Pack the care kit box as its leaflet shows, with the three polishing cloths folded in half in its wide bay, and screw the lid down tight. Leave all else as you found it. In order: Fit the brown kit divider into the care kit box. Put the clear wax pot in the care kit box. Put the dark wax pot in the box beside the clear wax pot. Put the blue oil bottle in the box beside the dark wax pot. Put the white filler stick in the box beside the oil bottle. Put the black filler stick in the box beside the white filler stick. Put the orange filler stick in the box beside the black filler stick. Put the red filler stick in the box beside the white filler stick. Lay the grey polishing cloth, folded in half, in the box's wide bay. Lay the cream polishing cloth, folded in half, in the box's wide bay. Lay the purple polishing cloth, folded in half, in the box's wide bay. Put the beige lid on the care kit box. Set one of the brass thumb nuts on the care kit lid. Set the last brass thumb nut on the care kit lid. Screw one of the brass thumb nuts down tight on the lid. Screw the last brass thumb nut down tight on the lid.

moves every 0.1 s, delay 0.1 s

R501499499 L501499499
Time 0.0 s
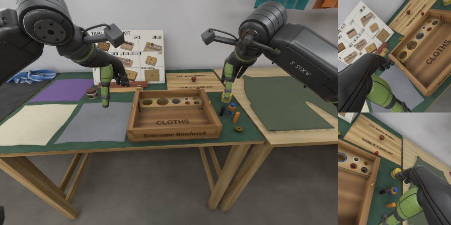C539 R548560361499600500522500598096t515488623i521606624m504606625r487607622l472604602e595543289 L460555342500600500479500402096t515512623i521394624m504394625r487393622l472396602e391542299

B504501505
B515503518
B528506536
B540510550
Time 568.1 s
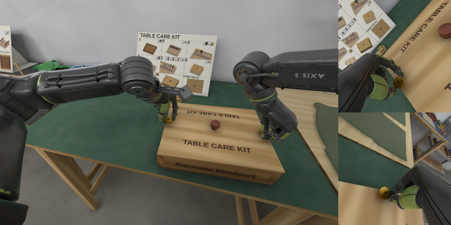C539 R574583324500600501587501451000t514543625i517553626m506544569r490541562l479540556e593516277 L498582343500600500458501409004t499465624i532437626m507456569r490458562l479459556e412545315

Lt516508500i485493500
Lt515506500i486495500
Lt510499499i492502499
Lt504492499i498509499
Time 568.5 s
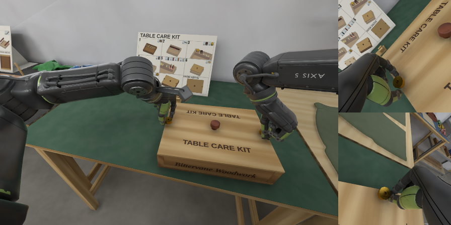C539 R574583324500600501587501451000t514543625i517553626m506544569r490541562l479540556e593516277 L498582343500600500458500409016t513474624i518430626m507456569r490458562l479459556e412546315

Lt501487498i501513498
Lt498489498i501512498
hold
Lt497489497i503511497
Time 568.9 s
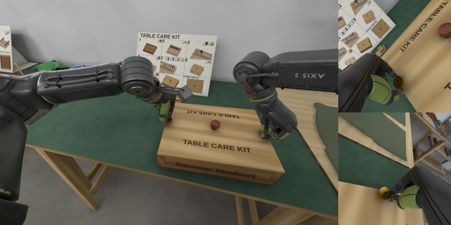C539 R574583324500600501587501451000t514543625i517553626m506544569r490541562l479540556e593516277 L498582343500600500458500409011t515471624i515434626m507456569r490458562l479459556e412546315

Lt497489498i504511497
Lt496488498i505512497
Lt496488498i505512497
Lt497488498i505513497
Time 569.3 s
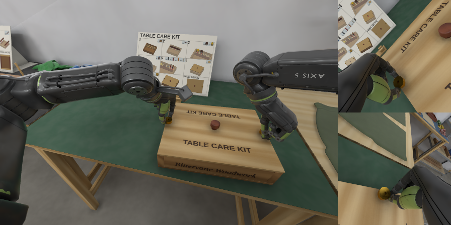C539 R574583324500600501587500451000t514543625i517553626m506544569r490541562l479540556e593516277 L498582343500600500458501409008t509468624i519435626m507456569r490458562l479459556e412546315

Lt499488499i504514497
Lt500489499i502515497
Lt496500500i503505499
Lt495503500i503502499
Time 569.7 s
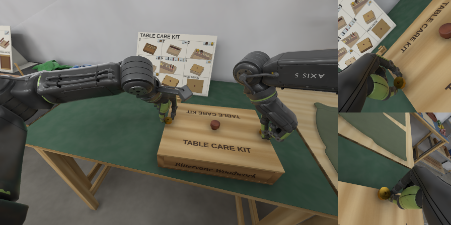C539 R574583324500600501587500451000t514543625i517553626m506544569r490541562l479540556e593516276 L498582343500600501458501409000t503462624i528438627m507456569r490458562l479459556e412545315

Lt495505500i503500499
Lt499506500i500498499
Lt506508501i494495500
Lt514509500i487493500
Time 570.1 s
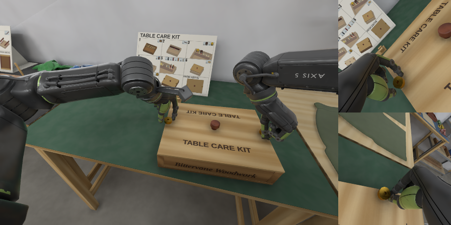C539 R574583324500600501587501451000t514543625i517553626m506544569r490541562l479540556e593516277 L498582343500600500458500409006t499467624i531436626m507456569r490458562l479459556e412545315

Lt516507500i484495500
Lt512502500i489499500
Lt506495499i496506499
Lt502489498i500512498
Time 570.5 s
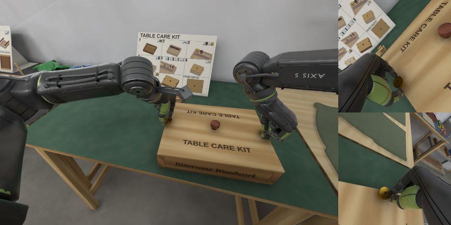C539 R574583324500600501587501451000t514543625i517553626m506544569r490541562l479540556e593516277 L498582343500600500458500409016t515474624i515431626m507456569r490458562l479459556e412546315

Lt501487498i502513498
Lt498489498
Lt497489498
Lt496489497i503511497
L501500499t497489497i505512496
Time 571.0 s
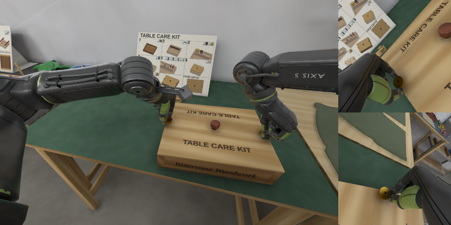C539 R574583324500600501587501451000t514543625i517553626m506544569r490541562l479540556e593516277 L498582343500600500458500409010t514470624i515435626m507456569r490458562l479459556e412546315

Lt497489498i506512497
Lt497488498i505513497
Lt498488499i503514497
Lt500488499i502514497
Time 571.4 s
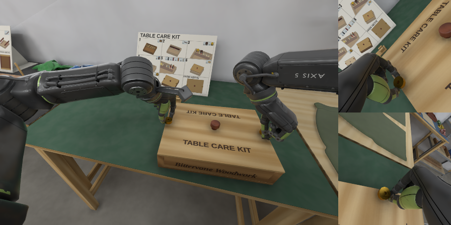C539 R574583324500600501587500451000t513543625i517553626m506544569r490541562l479540556e593516277 L497582343500600501458501409006t507466624i523435626m507456569r490458562l479459556e412546315

Lt501490499i500514497
Lt496502500i504503499
Lt495505500i504500499
Lt496507501i502499499
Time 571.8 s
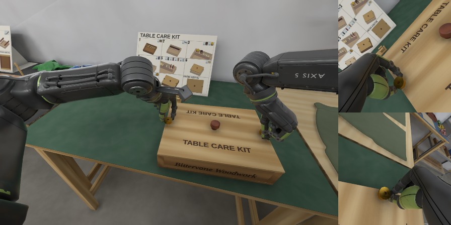C539 R574583324500600501587500451000t513543625i517553626m506544569r490541562l479540556e593516276 L498582343500600501458501409000t502461623i529438627m507456569r490458562l479459556e412546315

Lt502509500i496496499
Lt510509500i489494500
Lt516508500i484494500
Lt514504500i487497500
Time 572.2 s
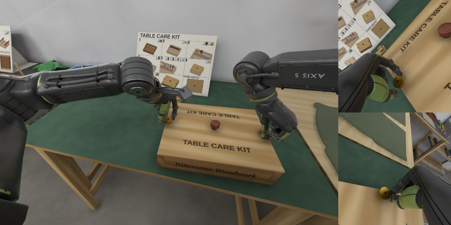C539 R574583324500600501587501451000t514543625i517553626m506544569r490541562l479540556e593516277 L498582343500600500458500409011t502470624i527434626m507456569r490458562l479459556e412546315

Lt509498499i493503499
Lt504491498i499510498
Lt501487498i501513498
Lt498489498i502512498
